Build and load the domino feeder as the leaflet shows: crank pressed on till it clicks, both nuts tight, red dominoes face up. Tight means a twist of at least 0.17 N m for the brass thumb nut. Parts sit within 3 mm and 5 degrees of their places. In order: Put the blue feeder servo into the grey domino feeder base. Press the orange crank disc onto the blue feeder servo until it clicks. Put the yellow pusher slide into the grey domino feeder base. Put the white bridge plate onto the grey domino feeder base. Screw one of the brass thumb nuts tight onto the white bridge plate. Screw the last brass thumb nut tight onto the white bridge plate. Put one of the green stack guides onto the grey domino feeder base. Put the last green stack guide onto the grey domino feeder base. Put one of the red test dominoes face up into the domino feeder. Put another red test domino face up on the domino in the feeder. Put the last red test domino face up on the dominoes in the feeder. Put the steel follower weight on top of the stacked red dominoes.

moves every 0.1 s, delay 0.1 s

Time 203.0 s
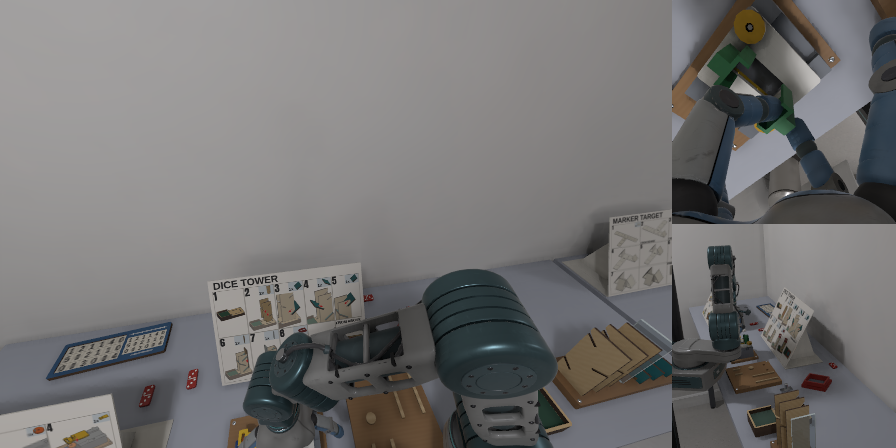C536 R478667290500600499519499402010t500485656i598500656m500514657r392500651e537559287

R500504500
R500504500
R500505500
R500505500
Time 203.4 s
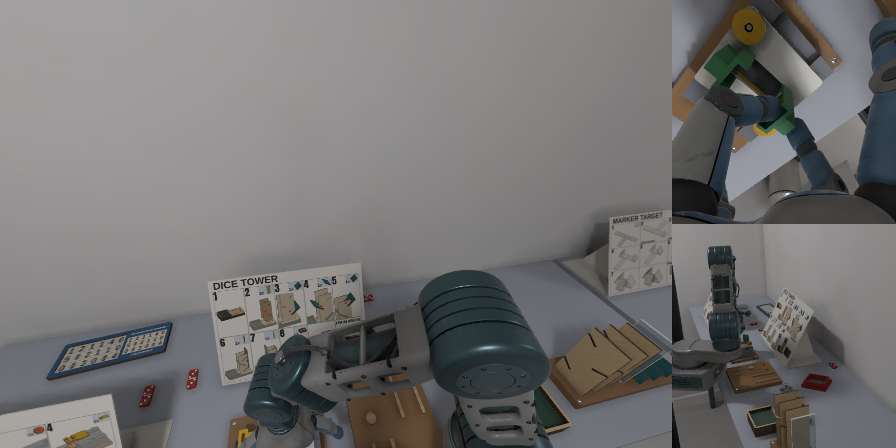C536 R478669290500600499519499402010t500485656i598500656m500514657r392500651e536560287

R500504501
hold
hold
Rt500510495m500483490
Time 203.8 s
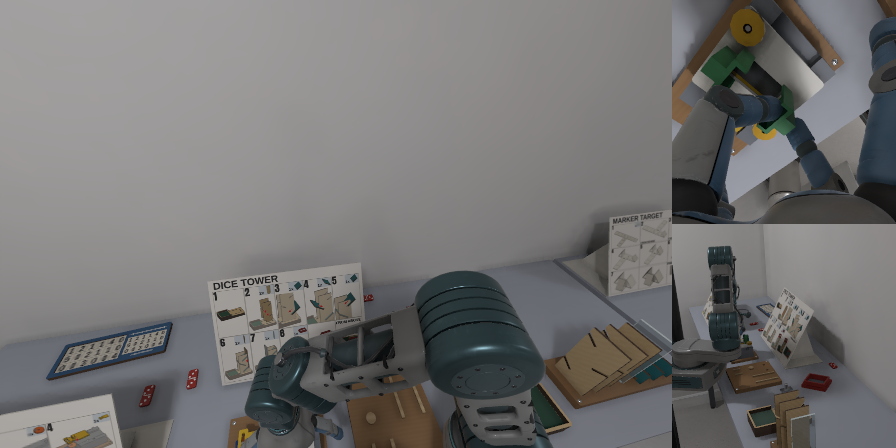C536 R478670290500600499519499402010t500485656i598500656m500514657r392500651e535560287

R500501500t500503498m500494497
Rt500499500m500501500
Rt500497500m500503500
Rt500495500m500504500
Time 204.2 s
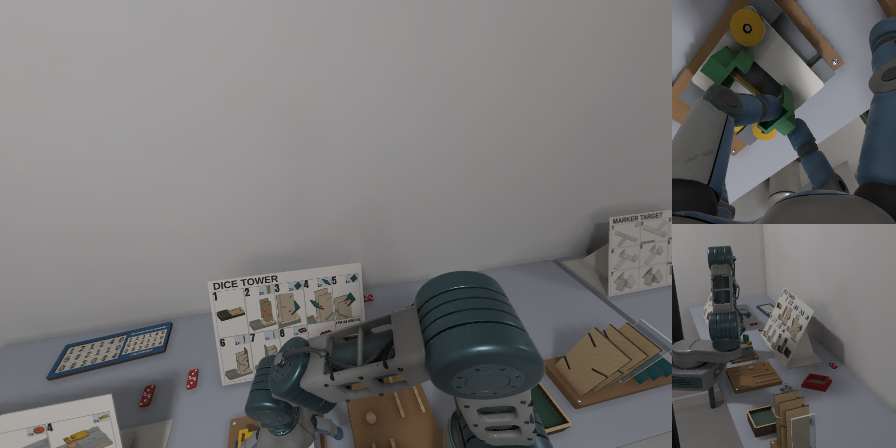C536 R478670290500600499519499402013t500484657i598500656m500516658r392500651e535560287

Rt500496500
Rt500499500
Rt500500501i512500493m500502500r493500495
R500498500t500499501i518500489m500502500
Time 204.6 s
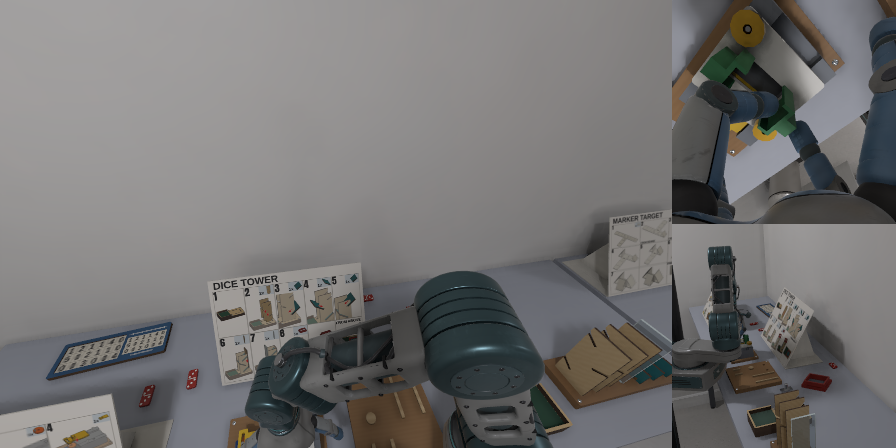C536 R478670290500600499519499402020t500480657i598500656m500519658r391500651e534560287

R501490500i519500487r494500495
R501482500i514500490r494500495
R501478502i510500492r494500495
R502481506r493500494
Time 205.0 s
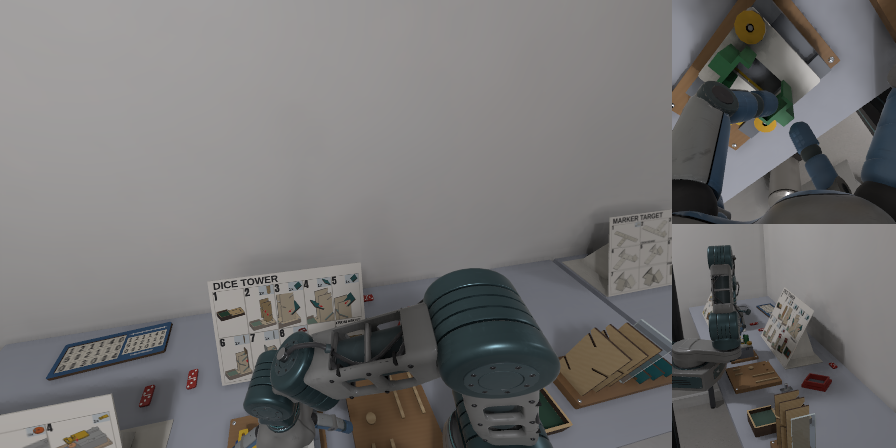C536 R478665290500600499519499402022t500479657i619500643m500521658r383500644e537559287

R506488513500500499500i504500497r494500495
R509496519r496500496
R509501519
R507503514
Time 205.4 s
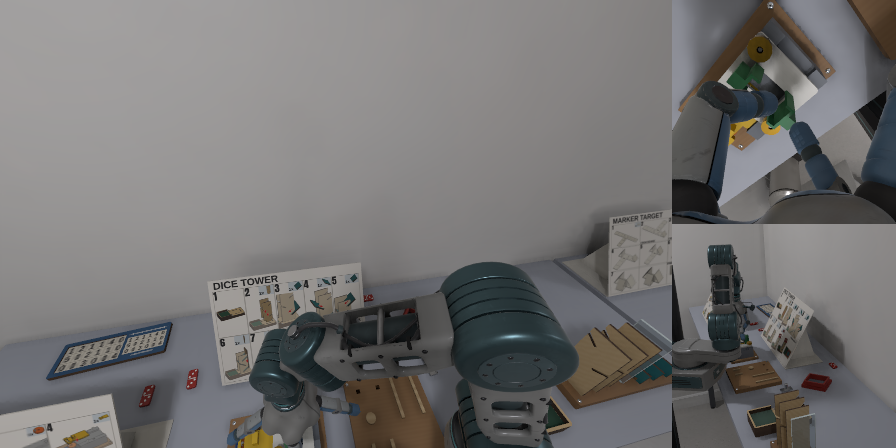C536 R481661296500600499519499402023t500479657i624500638m500521658r377500639e541558287

R504503508
hold
hold
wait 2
Rt500499500m500501500
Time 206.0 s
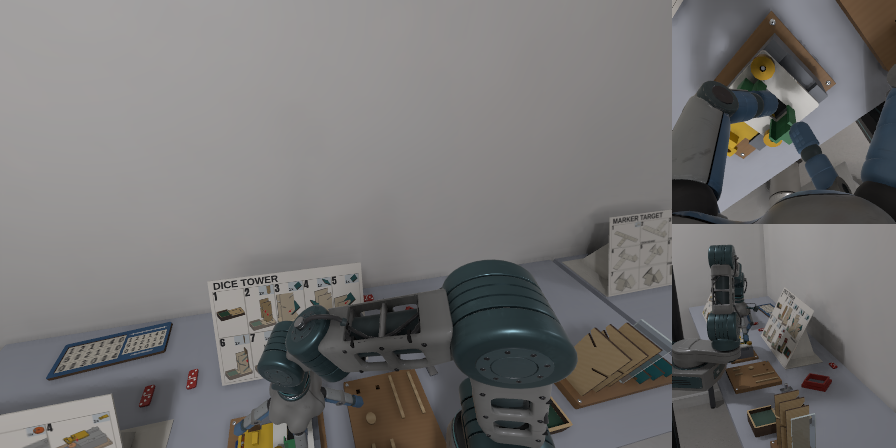C536 R482662299501600499519499402023t500479657i624500638m500521658r376500639e542558288

Rt500489503i496500503m500511503r504500503
Rt500466507i487500510m500534507r513500510
Rt500448505i477500516m500557504r523500516
Rt500448498i475500515m500560497r525500515
Rt500460493i481500510m500543493r519500510
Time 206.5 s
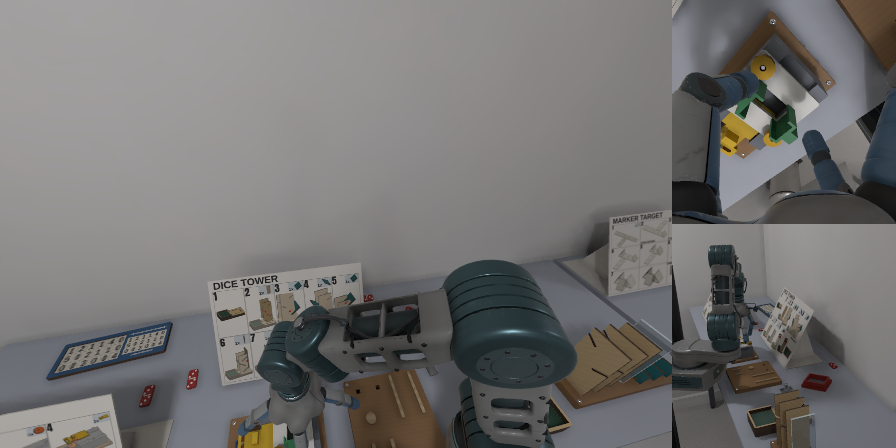C536 R482662299501600499519499402085t500447665i613500647m500550664r388500647e542558288

hold
hold
hold
R501491506t500505500i493500501m500495500r507500501
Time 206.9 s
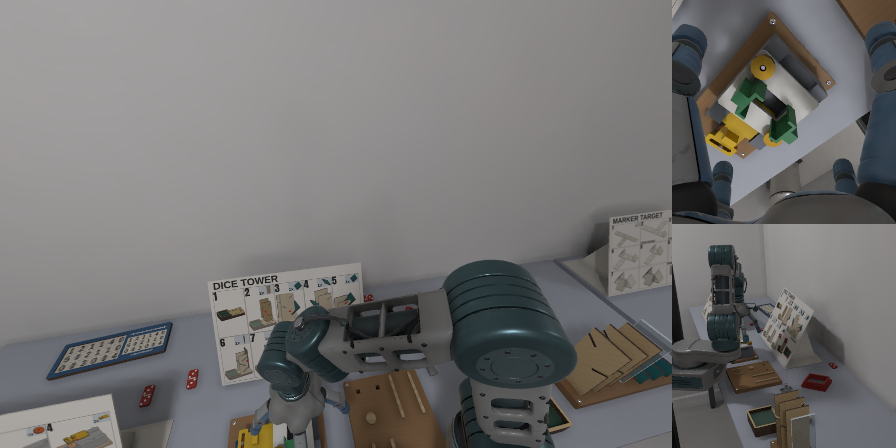C536 R482662299501600499519499402160t500407658i594500657m500592658r406500657e542558288

R504481513500501500500t500511500i487500501m500489500r513500501
R513477522500504500500t500511500i488500500m500489500r512500500
R524478528500507500500t500510499i489500499m500490499r510500499
R537485531500511500500t500510499i490500499m500490499r510500499
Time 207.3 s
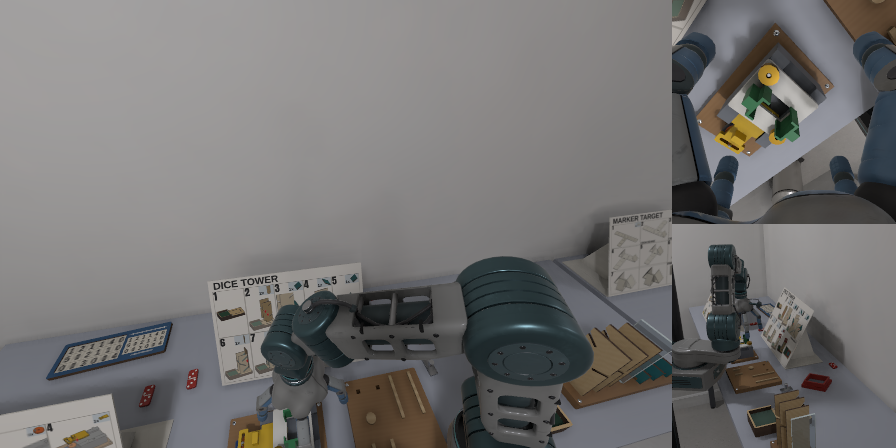C536 R485655305500600499517499401147t500417658i583500658m500583658r417500658e546557289

R546493531500514500500t500511500i489500500m500489500r511500500
R549501530500517500500t500512500i488500500m500488500r512500500
R549506529501518499500t500512500i488500500m500488500r512500500
R549509528501519499500t500511500i488500500m500489500r512500500
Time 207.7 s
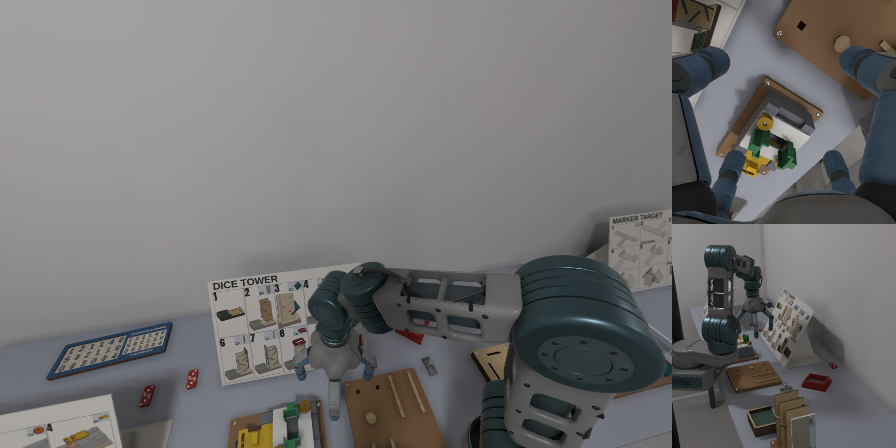C536 R502652318499600499497499400121t500430658i571500658m500571658r429500658e560555287

R548509528501519500500t500512500i488500500m500488500r512500500
R547511530501519500500t500512500i488500500m500488500r512500500
R545512532501519499500t500510500i488500500m500488500r512500500
R543514535500518499500t500505500i495500500m500495500r505500500
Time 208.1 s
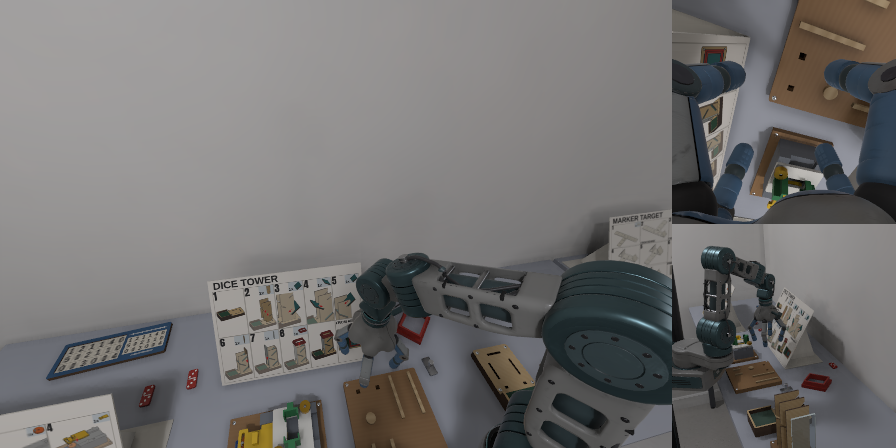C536 R523656331499600500469499405092t500446658i556500658m500557658r443500658e567555286

R541515538501516500500t500503500i495500500m500495500r505500500
R538517542501512500500t500504499i495500499m500495499r505500499e503511524
R534518546501509499500t500501500i498500500m500497500r502500500e501515531
R526519552501505499500r501500500
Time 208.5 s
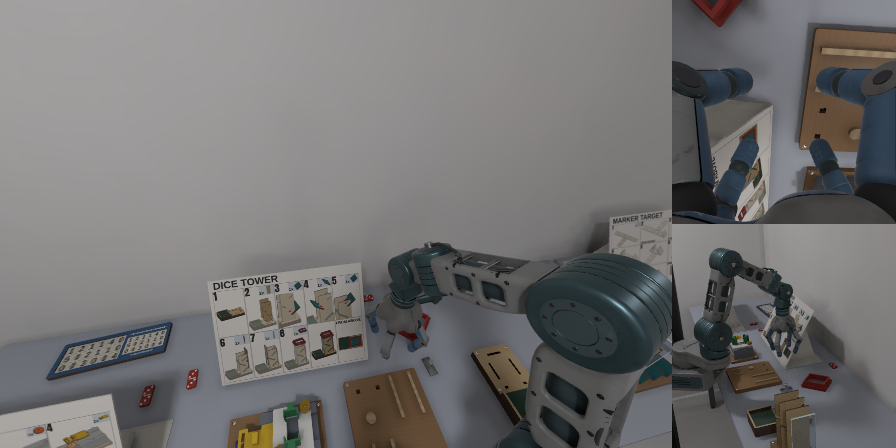C536 R541662347499600500448499415079t500452657i549500657m500550658r451500658e569558293

R516518557
R502516560501500500500
R491514560
R481514557
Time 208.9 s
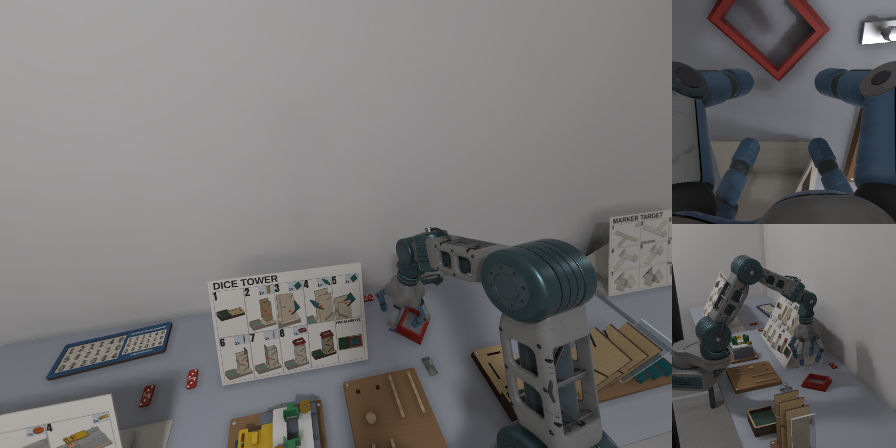C536 R549670370500600499444499417077t500452658i549500658m500548658r452500657e567567312

R474515551
R468518538
R467521525
R474521514
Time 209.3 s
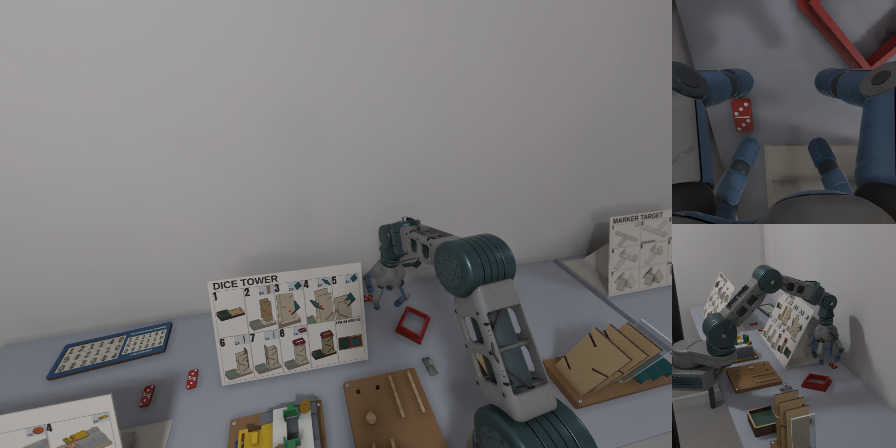C536 R540677391500600499444499417077t500452658i549500658m500548658r452500657e558579330

R484520506
R493512502
R497504500
hold
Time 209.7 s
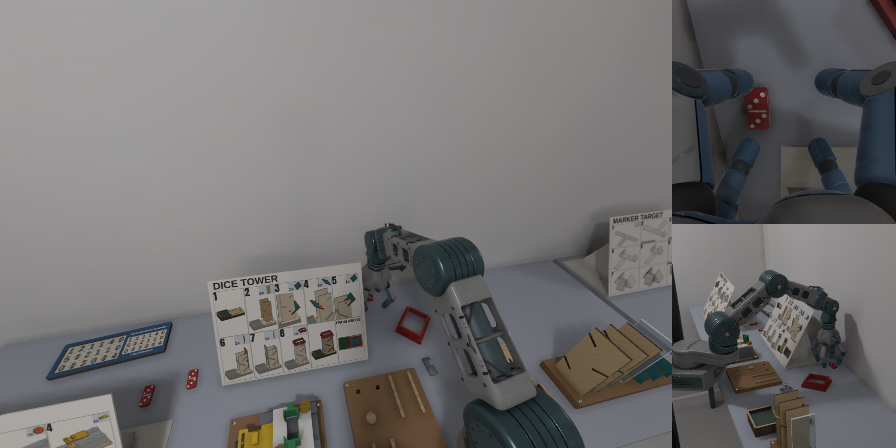C536 R533685395500600500444500417077t500452658i549500658m500548658r452500657e552585335

hold
R497501502
R495503505
R494506505
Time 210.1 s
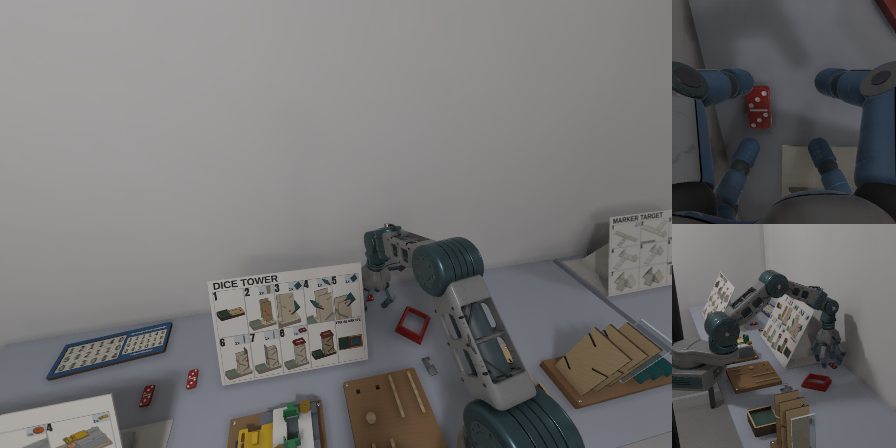C536 R532685396500600500444500417077t500452658i549500658m500548658r452500657e552585335

R496508503
R498509502
R499509501
R500508500
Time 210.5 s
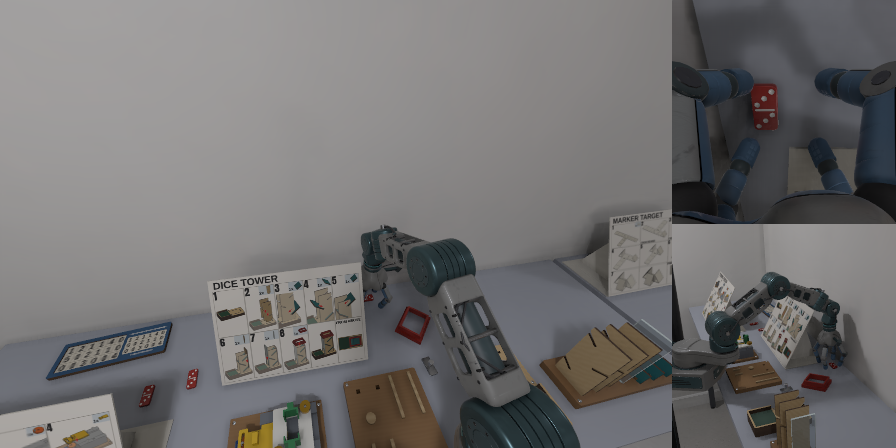C536 R530688397500600500444500417077t500452658i549500658m500548658r452500657e550588337

R500505500
R500503500
hold
hold
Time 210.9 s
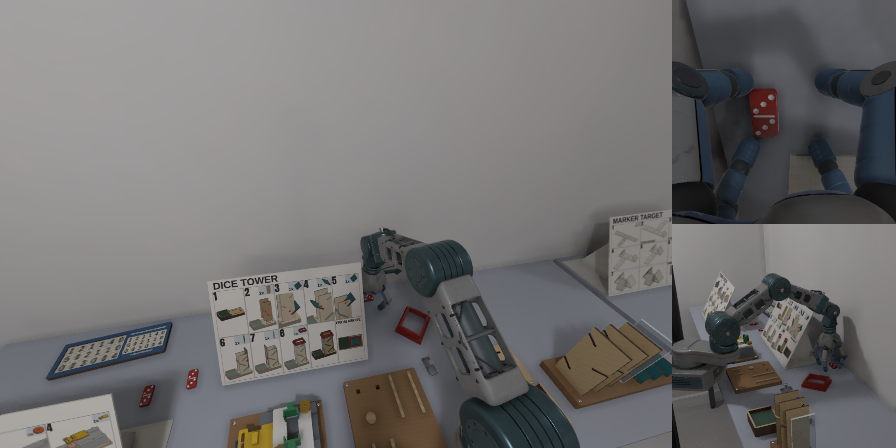C536 R530691397500600500444500417077t500452658i549500658m500548658r452500657e550589338

hold
Rt500512500i488500500m500488500r512500500
hold
Rt500513500i488500500m500488500r512500500
Rt500502499i497500499m500497499r503500499
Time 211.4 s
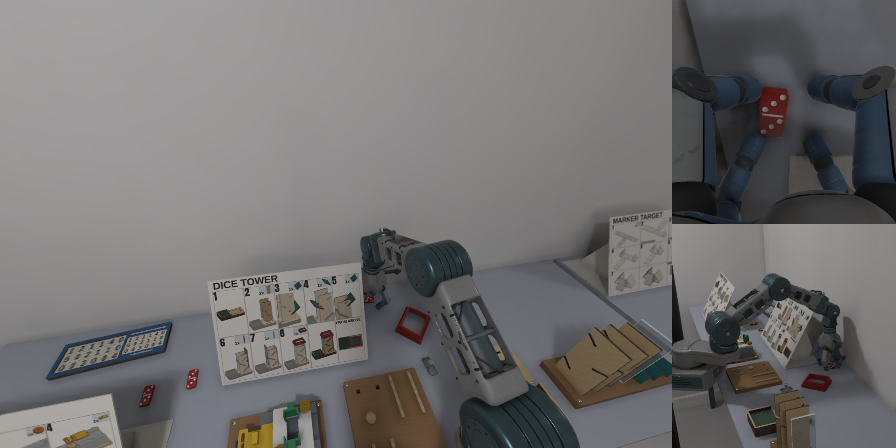C536 R530691397500600500444500417058t500462658i539500658m500539658r461500658e550589338

Rt500505498i492500498m500492498r508500498
Rt500507498i490500497m500489497r510500497
R501500497
R500500500t500500501i500500501m500500501r500500501
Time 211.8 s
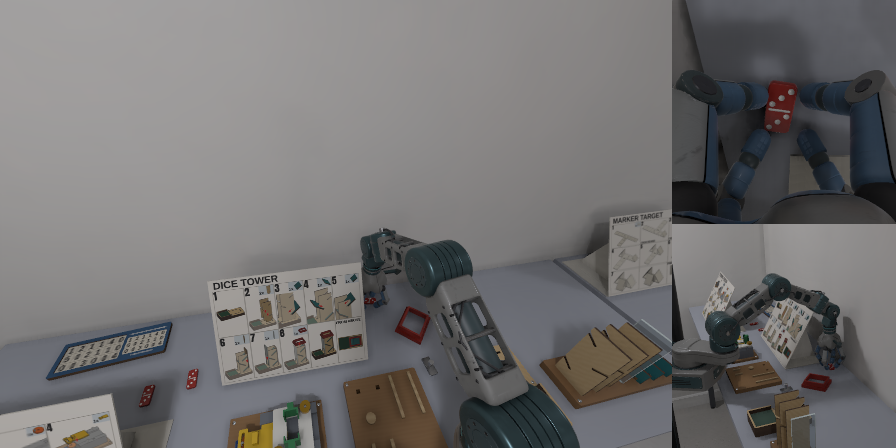C536 R530691397500600500444500417041t500470656i530500656m500529656r470500655e550589338

Rt500498501i501500501m500501501r499500501
Rt500502499i496500499m500496499r504500499
Rt500504499i493500498m500493498r507500498
Rt500504499
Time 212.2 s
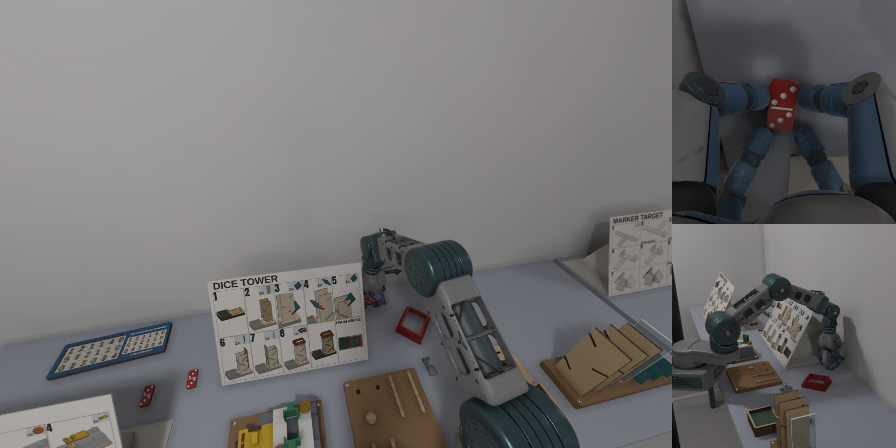C536 R530691397500600500444500417037t500471656i528500655m500527656r472500655e550589338

Rt500501500i498500500m500498500r502500500
Ri501500500m500501500r499500500
Rt500498500i502500500m500503500r498500500
Rt500496500i504500500m500505500r496500500
Rt500495500i505500500m500506500r495500500
hold
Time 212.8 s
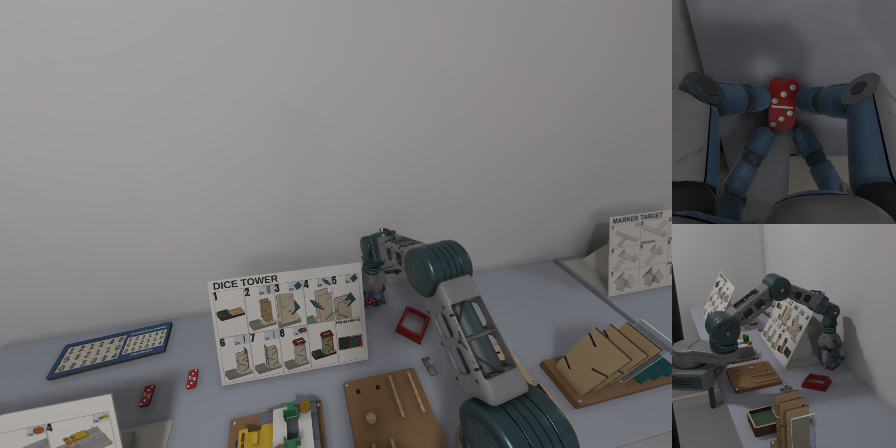C536 R530691397500600500444500417038t500470656i528500655m500526655r473500655e550589338

Rt500497500i505500501m500506501r495500501
Rt500497501i505500502m500506502r495500502
Ri505500502m500505502r495500502
R502500500500501500500m500504502
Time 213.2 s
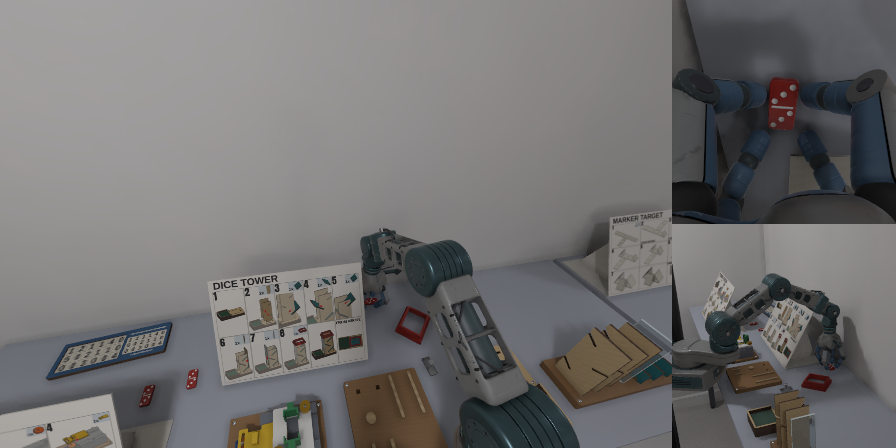C536 R530691397500600500444500417048t500466656i533500656m500533656r467500656e550589338

R504500501t500499501r497500501
R505500501500502500500t500499501
R505500501500502500500
R504500501500502500500m500501500
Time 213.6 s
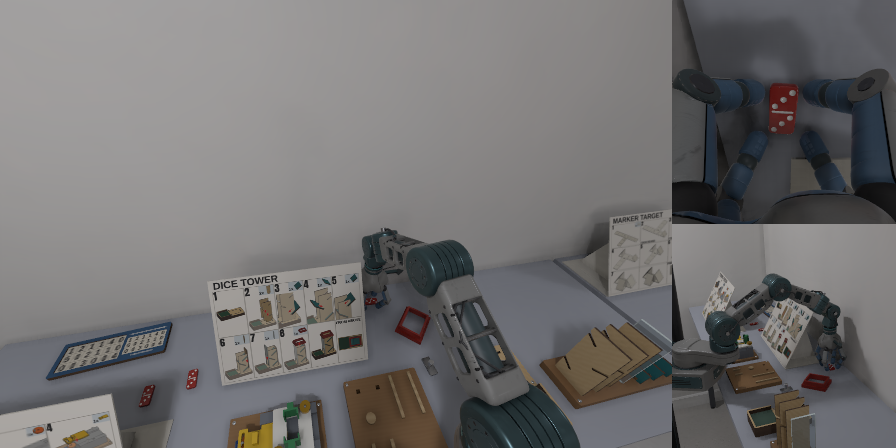C536 R531691397500600500442500418053t500464657i535500657m500536657r464500657e550589338

hold
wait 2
Rt500505500i496500500m500495500r505500500
hold
R500501499t500505500r505500500
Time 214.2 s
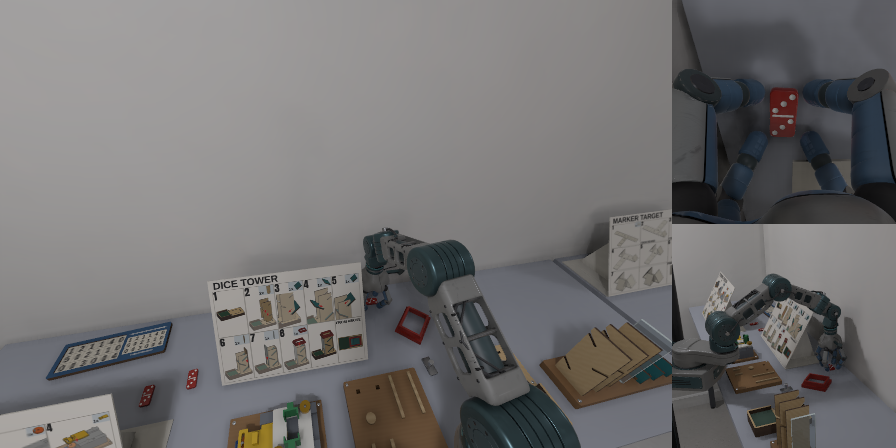C536 R532691398500600500441500419052t500465658i535500657m500536657r464500657e551589338

R501501497t500505500i496500500m500495500r505500500
R502501495499501500500
R502501493499506500500t500501500i499500500m500499500r502500500
R502501492500512500500t500504498i494500498m500495498r506500498
